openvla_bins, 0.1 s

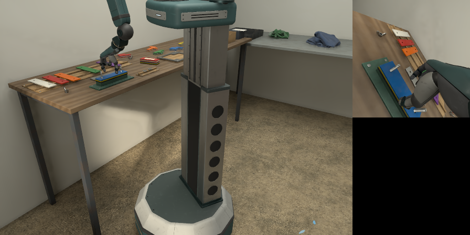R -340 -243 1402, 3 81 59, -93 -20 32, 38, tips 15 10 124, 15 83 125, 6 43 74. Base. Camera 1325, -1 -89 -45

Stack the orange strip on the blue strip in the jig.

113 120 126 138 114 121 103 128 128 128 128 128 128 128 128 128 128 128 128
